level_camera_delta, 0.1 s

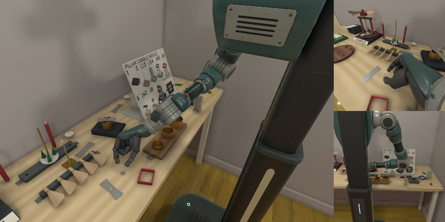R -119 484 423, -20 79 -58, -97 -6 25, 9, tips 15 30 124, 15 63 125, 7 43 74, -10 40 66, -22 39 59. Base. Camera 530, 3 55 84, 100 -5 0

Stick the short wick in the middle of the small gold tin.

R500493503516498494499t500501500i500500500m500500500r500500500l500500499
